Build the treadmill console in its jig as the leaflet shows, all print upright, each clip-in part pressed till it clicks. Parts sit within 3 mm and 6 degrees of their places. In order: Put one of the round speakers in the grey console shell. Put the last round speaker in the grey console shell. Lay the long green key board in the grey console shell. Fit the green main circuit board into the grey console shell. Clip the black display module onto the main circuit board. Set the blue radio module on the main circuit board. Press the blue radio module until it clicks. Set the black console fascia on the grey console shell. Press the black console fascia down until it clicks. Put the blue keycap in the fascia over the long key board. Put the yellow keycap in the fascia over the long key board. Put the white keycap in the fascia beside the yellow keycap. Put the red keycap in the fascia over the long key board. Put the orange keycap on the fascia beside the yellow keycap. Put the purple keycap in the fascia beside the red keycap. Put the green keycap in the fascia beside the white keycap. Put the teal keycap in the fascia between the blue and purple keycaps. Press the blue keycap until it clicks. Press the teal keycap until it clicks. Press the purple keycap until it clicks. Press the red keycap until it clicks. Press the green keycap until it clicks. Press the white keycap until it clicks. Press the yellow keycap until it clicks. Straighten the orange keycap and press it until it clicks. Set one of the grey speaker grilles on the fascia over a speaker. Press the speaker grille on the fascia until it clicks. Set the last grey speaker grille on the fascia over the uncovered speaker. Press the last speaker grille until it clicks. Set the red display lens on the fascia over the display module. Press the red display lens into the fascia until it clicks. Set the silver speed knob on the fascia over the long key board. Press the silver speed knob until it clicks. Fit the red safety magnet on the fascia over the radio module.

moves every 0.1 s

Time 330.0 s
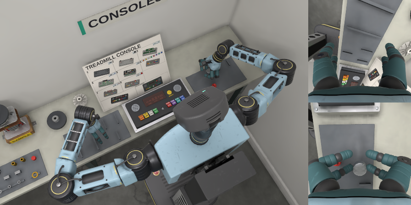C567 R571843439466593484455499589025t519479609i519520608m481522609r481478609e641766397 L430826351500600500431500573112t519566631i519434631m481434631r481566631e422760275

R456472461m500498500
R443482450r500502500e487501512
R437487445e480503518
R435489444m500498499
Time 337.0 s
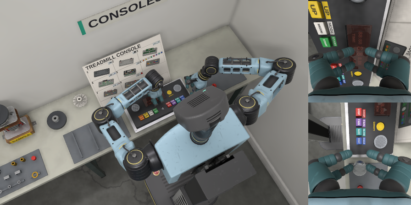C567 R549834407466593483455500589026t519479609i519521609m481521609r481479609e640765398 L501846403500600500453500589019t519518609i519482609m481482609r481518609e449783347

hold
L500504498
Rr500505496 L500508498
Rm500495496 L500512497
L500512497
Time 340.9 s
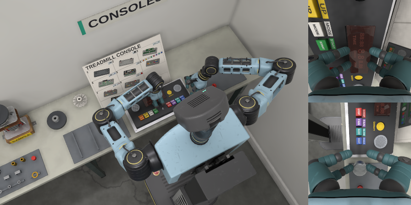C567 R549834407466593483455500589026t519479609i519521609m481521609r481479609e640765398 L502849402499600501453499588036t519526610i519474611m481474611r481526610e449784347

Rm500494496 L503503497499500499500
L503503497
Lr500501501
Rr500505498
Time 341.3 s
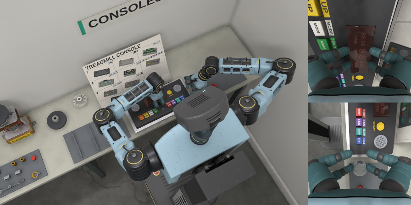C567 R549834407466593483455500589026t519479609i519521609m481521609r481479609e640765398 L502849401500600500453499588036t519526610i519474611m481474611r481526610e449785347

hold
hold
hold
Lr500502502
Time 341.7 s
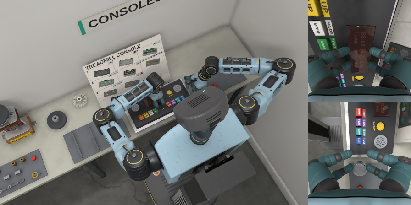C567 R549834407466593483455500589026t519479609i519521609m481521609r481479609e640765398 L502849401500600500453500588036t519526610i519474611m481474611r481526610e449785347

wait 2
Rm500494498 L500497498
L499493499
L499493499
L499495499r500499499
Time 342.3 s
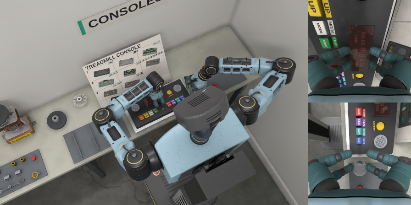C567 R550834407466593483455500589026t519479609i519521609m481521609r481479609e640765398 L502848401500600500453500588037t519527611i519474611m481474611r481528612e449784347

hold
hold
L499499499t500491498i500503499m500504499r500491498
Rr500506497
Rm500495497
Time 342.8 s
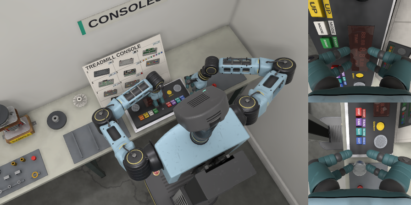C567 R550834407466593483455500589026t519479609i519521609m481521609r481479609e640765398 L502847401500600500453500588029t519521610i519475610m481476610r481522610e449784347

Li500503499
Li500506499m500505499
Lt500498499i500504498m500504498r500497498
L500503499t500501500i500504500m500504500r500499500
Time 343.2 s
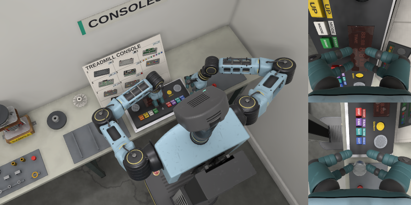C567 R550834407466593483455500589026t519479609i519521609m481521609r481479609e640765398 L502847401500600500453500588022t519518609i519480609m481480609r481518609e449784347

L500507499t500501500m500502500
L500511499r500501500
L500513499i500501500r500501500
L500512498
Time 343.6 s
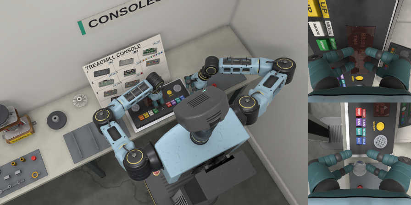C567 R550834407466593483455500589026t519479609i519521609m481521609r481479609e640765398 L502850401500600500453500588021t519518609i519482609m481482609r481517609e449785347

L500514498
L499515499
Rr500506496 L499515499t500498500i500503499m500503499r500496499
Lt500495498i500508497m500507497r500492497
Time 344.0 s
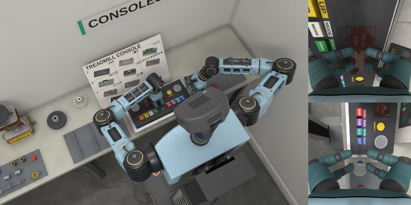C567 R550834406466593483455500589026t519479609i519521609m481521609r481479609e640765399 L502851401500600501453499588020t519518607i519482607m481482607r481518607e450785347

Lt500492497i500512494m500512494r500488494
Lt500493496i500511494m500511494r500489494
Rr500505497 Lt500503503i500494504m500495504r500506504
Rm500494497 Lt500505504
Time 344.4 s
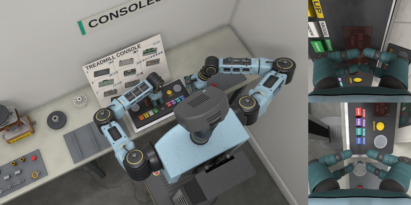C567 R549834407466593483455500589026t519479609i519521609m481521609r481479609e640765399 L501851403498600501453499588005t519514606i519492603m481492603r481508603e450785347

Lt500506504
Lt500506505m500494504
Rr500505498 L501513496499499498500i500495504m500494504r500506504
Lt500505505i500494504m500493504r500507504
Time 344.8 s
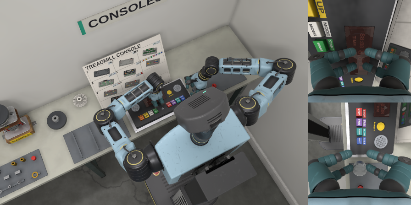C567 R550834406466593483455500589026t519479609i519521609m481521609r481479609e640765399 L502851402499600501453499588015t519517607i519486606m481486606r481514606e450785347

Lt500505506i500493505m500492505r500507505
Lt500505506m500492505r500508505
L499500500500500500500t500506506i500492505m500491506
Lt499506507r500508506
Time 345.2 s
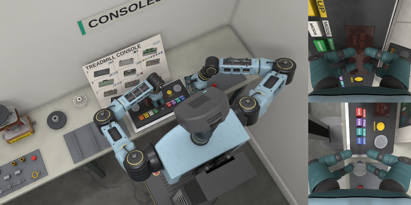C567 R550834406466593483455500589026t519479609i519521609m481521609r481479609e640765399 L502850402499600501453499588017t520517608i519484607m481484607r481517607e450785347

Li500492505m500492506r500507505
hold
Lt499505504
Li500497502
Rm500494497 L500502499t500504502i500498501r500502501
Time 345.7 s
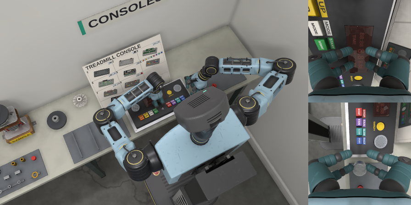C567 R550834407466593483455500589026t519479609i519521609m481521609r481479609e640765398 L502850402499600501453498588023t519519611i519479611m481480610r481521611e450785347

L499491499i500499501m500496502r500501501
L498478498m500497502
L494466495t499501500i500502499m500501500r500498499
L486463488500499500500t500497497i500503498m500504498r500496498
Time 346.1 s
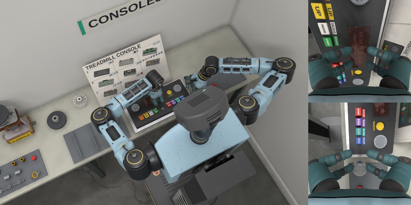C567 R549834407466593483455500589026t519479609i519521609m481521609r481479609e640765398 L501842402499600501453498588027t519522613i519479611m481478612r481521611e448782347

L468470475500496500500t500496497i500504498m500504497
L450480463499494499500t500497497m500503497
L436487454499493499500r500499499
R496500497 L431490450499493499500t500506500i500494500m500494500r500506500
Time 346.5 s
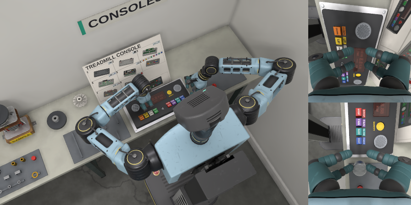C567 R549834407466593483455500589026t519479609i519521609m481521609r481479609e640765398 L484835390500600501447499585020t519519609i519482610m481481609r481518610e434778335

R484500490r500506498 L430490448499493500500t500517509i500481509m500482510r500518509
R469501482 L430491448499493500500t500524519i500474521m500475521r500526521
R453501475 L430491448498493500500t500536520i500462520m500463520r500538520
R444501471 L430491449498492500500t500531513i500466513m500466513r500534513
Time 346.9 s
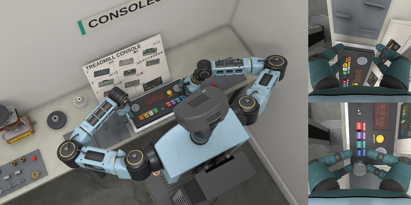C567 R538834401467593483454500589026t519479609i519521609m481521609r481479609e634768404 L460831372500600501440499580082t519550630i519452629m481452629r481548630e421773309

R440501468 L433491450498493500500
R440501467e438517525 L438492454499493500500t500510500r500512500
R442501468e437514520 L446493459499494500500
R447502471 L454494465499495500500
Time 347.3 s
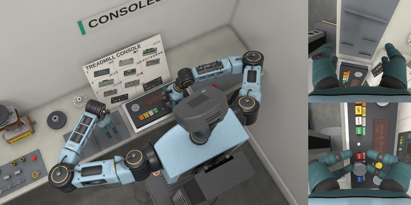C567 R517835390467593483454500589026t519479609i519521609m481521609r481479610e613775413 L438829357501600500434500575112t518565631i519434631m481434631r481566631e420764285

R458508477 L464495472499496500500t500501500
R471514484 L473496479
R485517491 L485497488500498500500
R495516496r500505497
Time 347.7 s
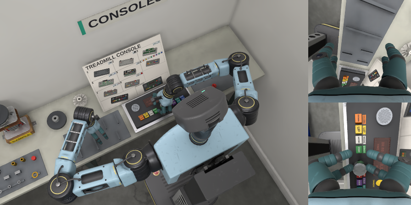C567 R507839385467593483455500589026t519479609i519521609m481521609r481479610e599779415 L429828351501600500431501573112t518566631i519434631m481434631r481566631e422760275

hold
hold
R501501500
hold
hold
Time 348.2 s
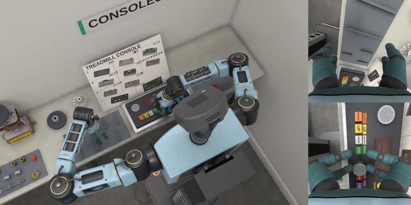C567 R507841385466593483455500589026t519479609i519521609m481521609r481479609e599780414 L429828351501600500431501573112t518566631i519434631m481434631r481566631e422760275

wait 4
R502499500 L502499500
R503499501r500505496
hold
R502500500
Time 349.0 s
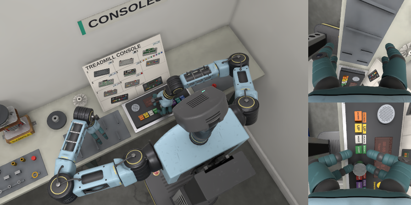C567 R507841385466593483455500589026t519479609i519521609m481521609r481479609e599780414 L429827351501600500431501572112t518566631i519434631m481434631r481566631e422760275

hold
hold
Rr500506498
R500501499
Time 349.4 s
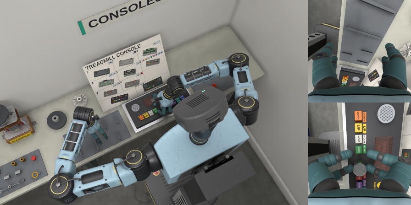C567 R507841385466593483455500589026t519479609i519521609m481521609r481479608e599780414 L429827351501600500431501573112t518566631i519434631m481434631r481566631e422760275

R500503498
R500504498
R500505497
R500506498
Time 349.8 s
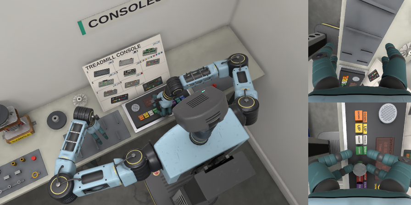C567 R507843384466593483455500589026t519479609i519521609m481521609r481479609e598781414 L429827351501600500431501573112t518566631i519434631m481434631r481566631e422760275

R500507499m500493497
R501508500
R501508499
R501506499m500494497
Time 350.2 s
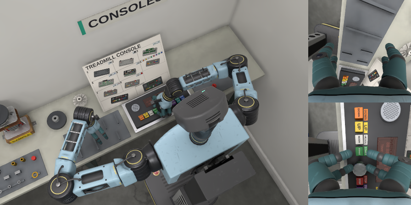C567 R507846384466593483455500589026t519479609i519521609m481521609r481479609e598782413 L429827351501600500431501573112t518566631i519434631m481434631r481566631e422760275

hold
hold
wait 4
Rt500495502i500506502m500500499r500499500
Rm500501500
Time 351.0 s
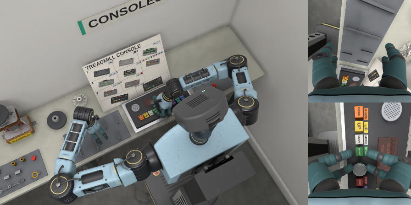C567 R507846384466593483455500589028t519478609i519521609m481521609r481479609e598783413 L429827351501600500431501573112t518566631i519434631m481434631r481566631e422760275

Rm500502500r500498500
Rm500502500r500498500
Rt500499500i500501500m500503501r500498501
Rm500503501r500498501
Rr500498501
Rm500502501r500498501
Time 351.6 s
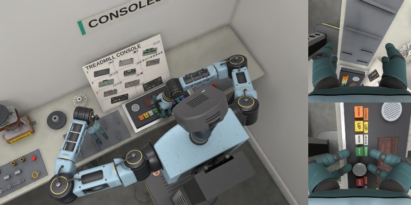C567 R507846384466593483455500589037t519473611i519526611m481525610r481475610e598783413 L429827351501600500431501573112t518566631i519434631m481434631r481566631e422760275

R502494500
R502485501
R502482501t500510498i500490498m500490498r500510498
R502487500
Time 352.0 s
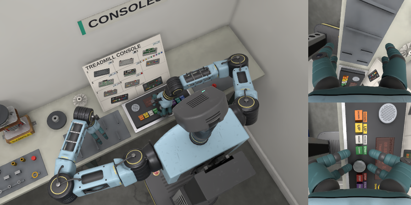C567 R507842385466593483455500589030t519478610i519523610m481523610r481477610e599781414 L429827351501600500431501573112t518566631i519434631m481434631r481566631e422760275

hold
Rt500506499i500494499m500494499r500506499
Rt500502499i500497499m500497499r500503499
Rt500507496i500490494m500491494r500510494
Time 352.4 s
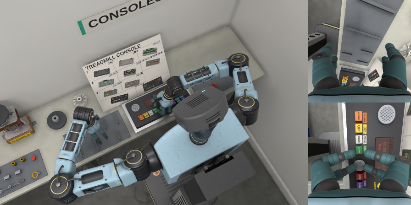C567 R507841385466593483455500589015t519485609i519516609m481515608r481485609e599781414 L429828351501600500431501573112t518566631i519434631m481434631r481566631e422760275

Rt500502498i500497498m500497498r500503498
Rt500506497i500492495m500492495r500508495
R501502500t500498502i500503503m500503503r500497503
R501506500
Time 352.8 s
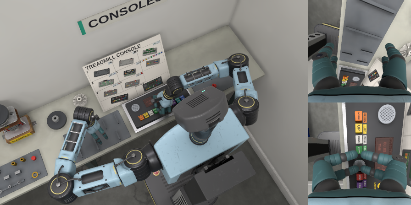C567 R507842385466593483455500589006t519489607i519511606m481510606r481490606e599781414 L429827351501600500431501573112t518566631i519434631m481434631r481566631e422760275

R501510500t500497503r500495504e498501500
R501512500
R501512500m500501501
R501514500
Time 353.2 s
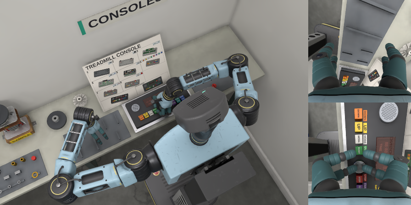C567 R507844385466593483455499589012t519486609i519514609m481513607r481487607e598781414 L429827350501600500431501573112t518566631i519434631m481434631r481566631e422760275

R501515500m500501503r500498503
Rm500501504r500498505
Rm500502506r500498506
Rm500502507r500498507
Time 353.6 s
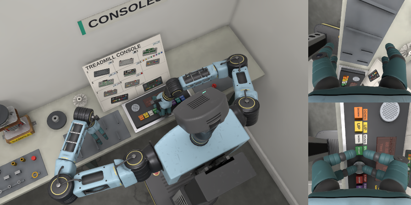C567 R507845385467593484454499589012t519486609i519514609m481513605r481487605e597781414 L429828350501600500431501573112t518566631i519434631m481434631r481566631e422760276

Rm500503508r500498508
Rr500497509
Rm500503509r500497509
R502514500m500503509r500497510
Rm500504509r500496510
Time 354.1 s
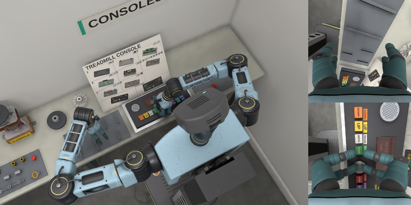C567 R507845385468593485455499589012t519486609i519514609m481513606r481487606e597781414 L429827350501600500431501573112t518566631i519434631m481434631r481566631e422760276

R501515500m500504509r500496510
Rm500504509r500495510
Rm500504509r500495510
Rm500505510r500494510
Rr500494510
R501509500r500494511
R501497500m500506510r500493511
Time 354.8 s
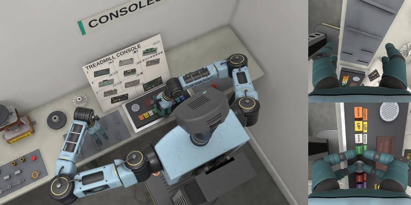C567 R507844385468594485455499589012t519486609i519514609m481513609r481487608e597781414 L429827350501600500431500573112t518566631i519434631m481434631r481566631e422760276

R505483502
R511470505
R527467512m500503501r500495502
R547477522m500498494r500502494 L503498498500500501500
